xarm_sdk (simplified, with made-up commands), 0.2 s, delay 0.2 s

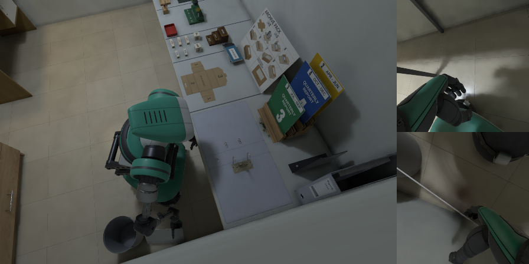R 219 -474 212, 11 -90 -42, -4 42 -91, 96, tips 16 -3 124, 21 108 121, 4 113 120, -12 115 117, -28 112 97. L 300 148 366, -21 -37 -90, -46 -77 43, 41, tips 15 -19 125, 21 -75 125, 4 -75 125, -12 -75 122, -27 -77 109. Base. Camera 451 -454 1922, -7 42 -90, 99 10 -3
right.set_servo_cartesian([219.5, -474.0, 211.7, -115.0, 0.7, -173.3])
right.set_gripper_position(850)
right.move_thumb(15.8, -3.0, 124.0)
right.move_index(20.8, 107.8, 120.9)
right.move_middle(4.3, 112.7, 120.0)
right.move_ring(-12.4, 114.7, 117.2)
right.move_little(-28.4, 111.7, 97.0)
left.set_servo_cartesian([299.5, 148.1, 365.9, 154.5, -0.4, -30.7])
left.set_gripper_position(361)
left.move_thumb(14.9, -18.9, 124.5)
left.move_index(21.3, -74.8, 125.1)
left.move_middle(4.3, -74.6, 124.9)
left.move_ring(-12.3, -75.0, 121.6)
left.move_little(-27.1, -76.6, 109.1)
base.move(0.0, 0.0, 0.0)

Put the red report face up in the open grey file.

right.set_servo_cartesian([218.9, -467.3, 193.4, -125.7, 0.9, -173.4])
right.move_thumb(15.1, -8.3, 123.8)
right.move_index(21.2, 110.8, 120.1)
right.move_middle(4.3, 109.0, 122.9)
right.move_ring(-12.4, 105.8, 121.9)
right.move_little(-28.0, 104.0, 102.6)
left.set_servo_cartesian([299.6, 148.2, 365.8, 154.5, -0.4, -30.7])
left.set_gripper_position(359)
left.move_thumb(14.8, -19.4, 123.8)
left.move_middle(4.4, -74.6, 124.9)
left.move_ring(-12.3, -75.1, 121.6)
